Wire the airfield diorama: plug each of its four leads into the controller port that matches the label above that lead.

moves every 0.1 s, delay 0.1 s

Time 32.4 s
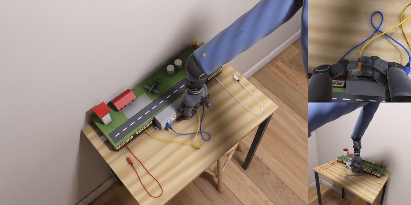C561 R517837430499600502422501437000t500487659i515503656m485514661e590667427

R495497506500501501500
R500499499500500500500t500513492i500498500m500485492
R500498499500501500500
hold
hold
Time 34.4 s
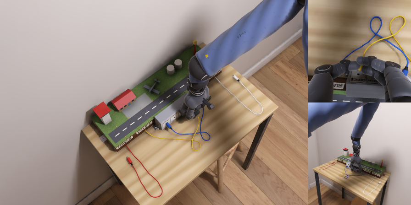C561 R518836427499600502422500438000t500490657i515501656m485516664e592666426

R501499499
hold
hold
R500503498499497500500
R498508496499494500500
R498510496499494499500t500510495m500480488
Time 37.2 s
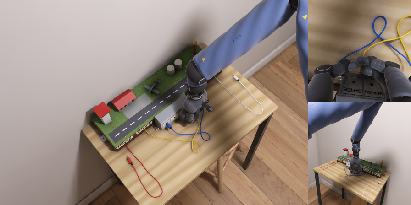C561 R517843426500600500428500431000t500488659i515502656m485516663e589672429

Rt500492500i500514502m500508499
Rt500490501i500517503m500507498
Rt500492501i500516503m500503498
Rt500495500m500501498
Rm500499499
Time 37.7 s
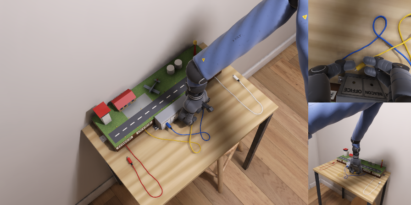C561 R517843425500600500428500431022t500477659i515520660m485523661e589672429

hold
Ri500501500
R501497498
R502493496
R503490494
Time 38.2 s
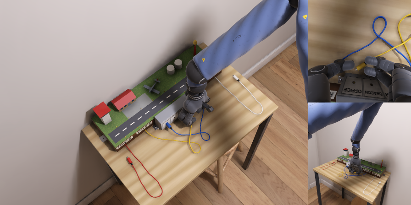C561 R518842425500600500428500431024t500476659i515522660m485523661e589671429

R503490494501501500500
R502493496
R501495497
hold
hold
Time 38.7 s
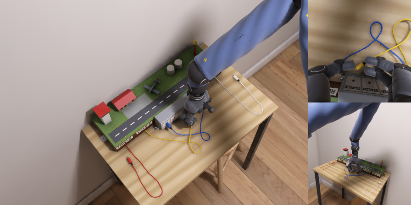C561 R518839423500600501427500431024t500476659i515522660m485523661e590669428

R501498499499504502500
R501498499498508503500
R501497499498510504500
R501497500498512505500
R500497499497512505500
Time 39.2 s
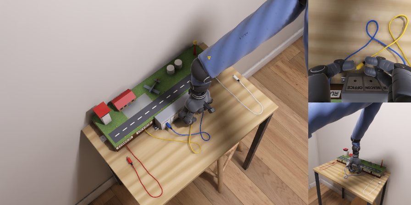C561 R518839423494600498418494443024t500476659i515522660m485523661e596669428

R501497499498511505500
R500498499498510504500
R501498499498509504500
R500498499498508504500
R501497499499508503500
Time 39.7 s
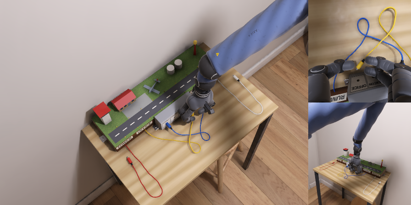C561 R518838423487599495410486459024t500476659i515522660m485523661e603669429

R500497499499508503500
R501498499498507503500
R501498499498507503500
R501498499499507503500e504501500
R500498499499506503500
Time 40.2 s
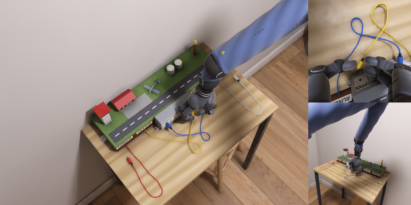C561 R518838423481598495406480472024t500476659i515522660m485523661e606669429

R500498499499505503500
R499498499499505502500
R497498498
R497499498500502501500
R499499499
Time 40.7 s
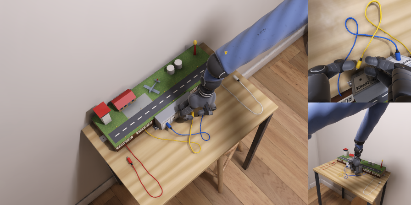C561 R516838423478597495405477479024t500476659i515522660m485523661e608670429

Rm500500499
hold
hold
R500499499501497498500t500496500i500505500m500505500
R498500498502492495500m500506500
R498501498502489493500t500496500m500506500
